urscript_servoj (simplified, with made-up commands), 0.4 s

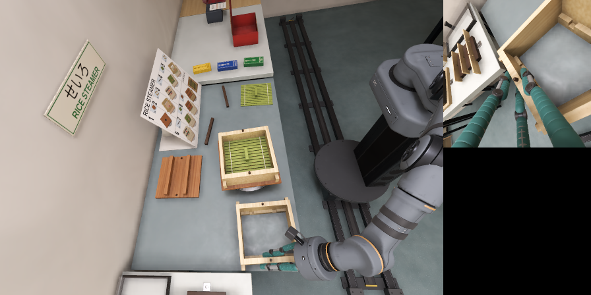R joints -86 34 77 51 127 -41 106, 588 560 52, 70 6 -71, 8 -100 -1, 26. Torso joints 721. Base. Camera 615 580 813, 15 -51 -85, -99 -3 -16
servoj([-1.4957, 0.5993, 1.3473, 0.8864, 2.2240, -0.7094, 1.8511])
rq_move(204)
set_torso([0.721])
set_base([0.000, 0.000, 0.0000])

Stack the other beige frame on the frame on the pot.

servoj([-1.4844, 0.5892, 1.1674, 0.9983, 2.3142, -0.7474, 1.7619])
rq_move(255)
set_base([0.000, 0.000, -0.0001])
